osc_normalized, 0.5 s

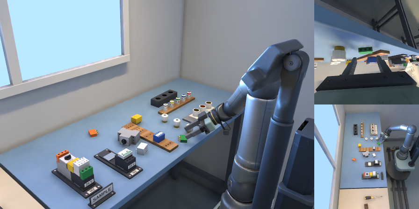R 367 -116 44, 64 51 -57, -62 79 0, 60. Base. Camera -223 817 698, 57 -70 -43, -76 -64 2

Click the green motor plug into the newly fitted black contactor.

[0.024, 0.012, -0.053, 0.000, 0.000, 0.000, -0.09, 0.000, 0.000, 0.000]
